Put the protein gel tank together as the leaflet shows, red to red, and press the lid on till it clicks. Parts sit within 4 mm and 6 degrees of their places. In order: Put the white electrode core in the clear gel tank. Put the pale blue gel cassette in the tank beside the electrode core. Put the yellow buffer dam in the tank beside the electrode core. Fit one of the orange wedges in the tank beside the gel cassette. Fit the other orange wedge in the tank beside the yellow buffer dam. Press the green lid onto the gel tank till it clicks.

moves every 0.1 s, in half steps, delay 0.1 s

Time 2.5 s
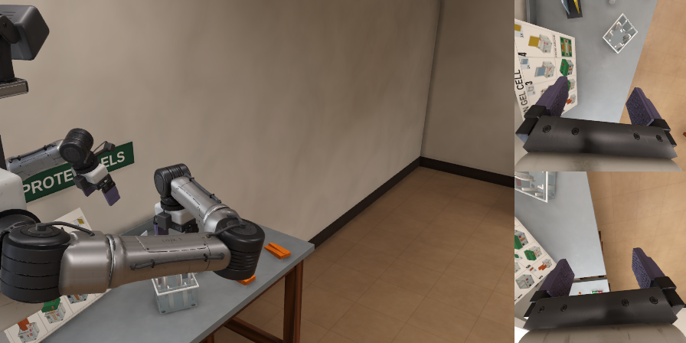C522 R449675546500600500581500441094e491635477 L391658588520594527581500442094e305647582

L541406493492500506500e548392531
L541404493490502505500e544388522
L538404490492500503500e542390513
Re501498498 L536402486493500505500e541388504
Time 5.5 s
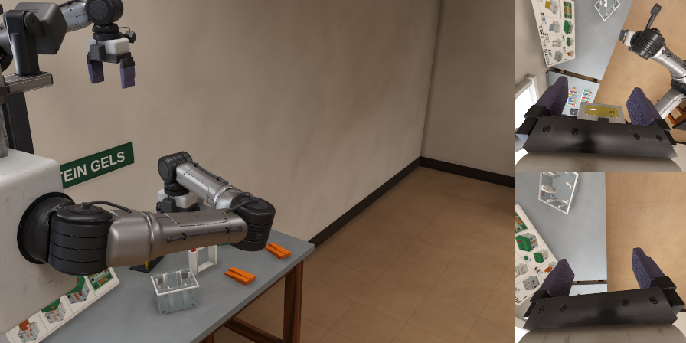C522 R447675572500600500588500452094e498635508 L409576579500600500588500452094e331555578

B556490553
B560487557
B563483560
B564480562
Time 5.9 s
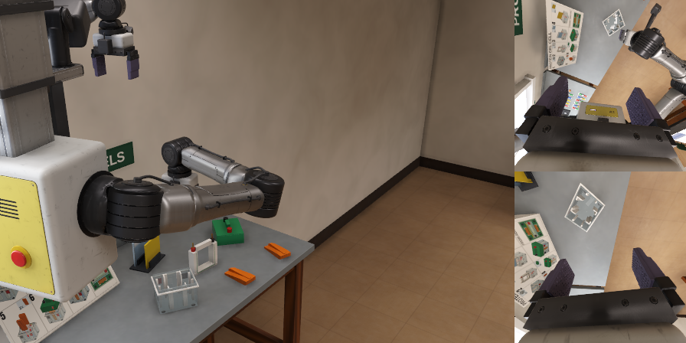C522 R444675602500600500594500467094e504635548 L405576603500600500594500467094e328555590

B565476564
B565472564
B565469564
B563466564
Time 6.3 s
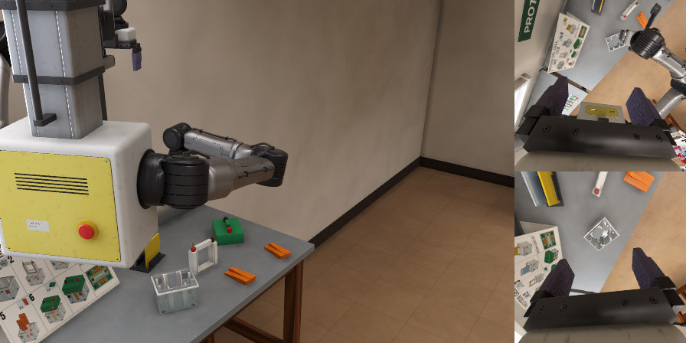C522 R440675636500600500599500486094e509635593 L401576629500600500599500486094e328555601

B559464563
B555463561
B550462558
B545462556
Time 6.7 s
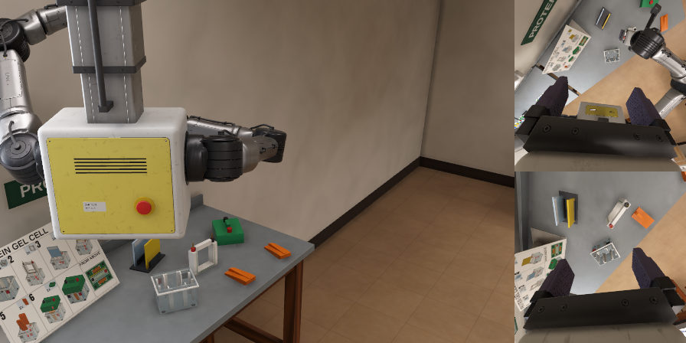C522 R434675665500600500600500505094e510635637 L397576651500600501600500505094e331555610

B540464552
B535466547
B530468542
B525471537
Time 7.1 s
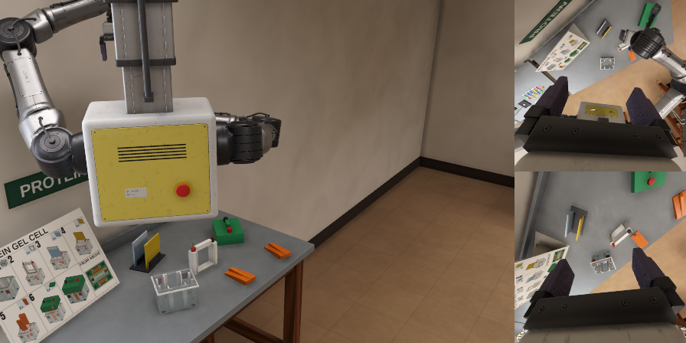C522 R427675685500600500598500521094e507635669 L393576665500600501598500521094e335555613

B520475532
B516480526
B512485520
B507489513
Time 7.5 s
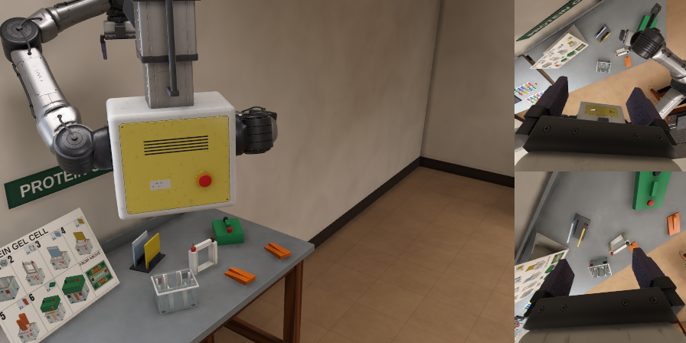C522 R423675695500600500595500531094e504635689 L391576672500600501595500531094e339555615

B503495506
hold
hold
hold
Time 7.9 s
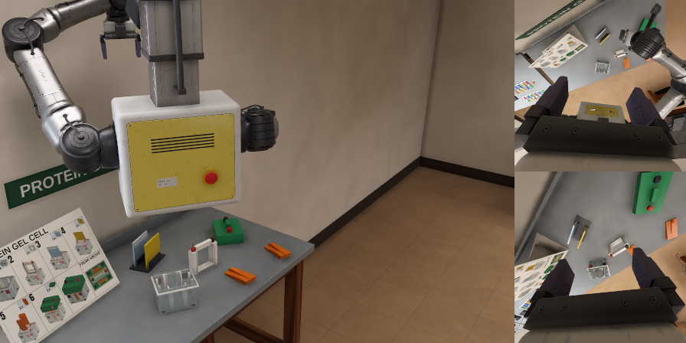C522 R422675697500600500594500533094e503635691 L391576673500600501594500533094e339555615

hold
hold
hold
R501500498500498500500
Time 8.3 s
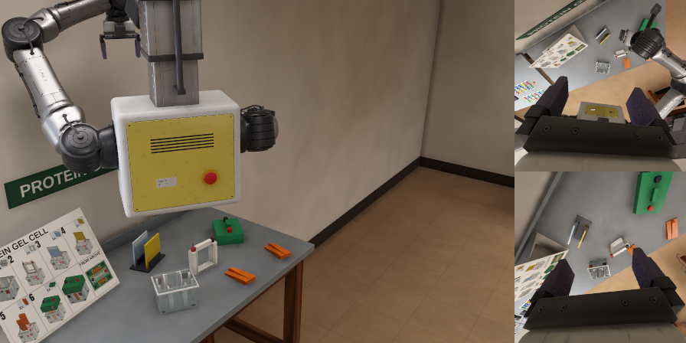C522 R422675696500600500594500533094e503635691 L391576673500600501594500533094e339555614

R508506491500484500500
R517512480500468500500
R525518471500452500500
R529524464500440500500
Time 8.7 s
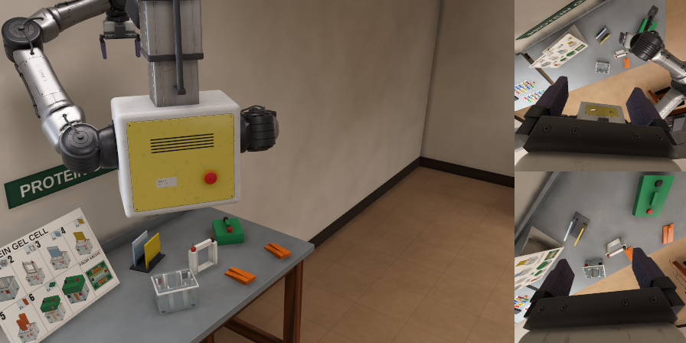C522 R424676694500600500590500544094e505636691 L391576673500600501594500533094e339555614

R533528459500434500500
R533530459500434500500
R533532459500434500500
R533536459498434499500
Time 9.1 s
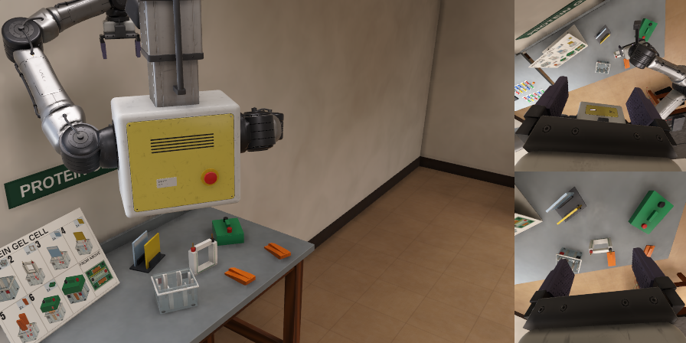C522 R431682686500600500559500581094e512638689 L391576673500600501594500533094e339555614

R533540459498434499500e529506494
R533544459500434500500e525506493
R531548461500434500500
R533554459500434500500
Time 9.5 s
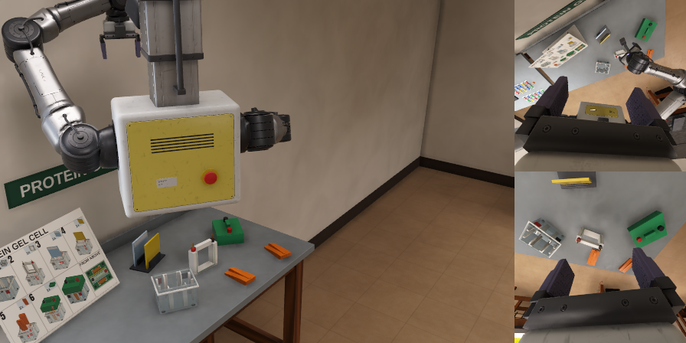C522 R438691677500600500513500599094e519640688 L391576673500600501594500533094e339555614

R533562459500434500500
R533566459500434500500
R533572459500434500500
R531574461500436500500
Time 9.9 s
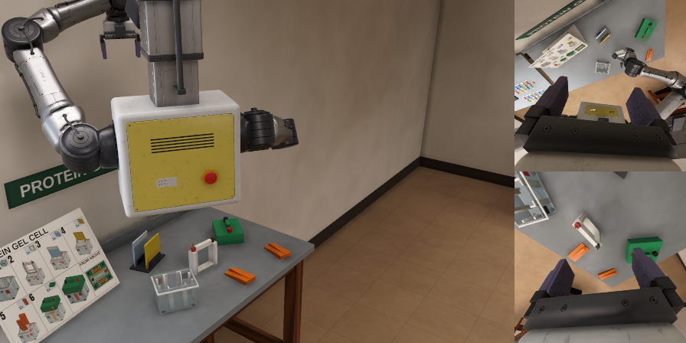C522 R445704668500600500463500593094e524645685 L391576673500600501594500533094e339555615

R526576467500444500500
R521574476500458500500e501522490
R513560485500476500500
R505540494500490500500
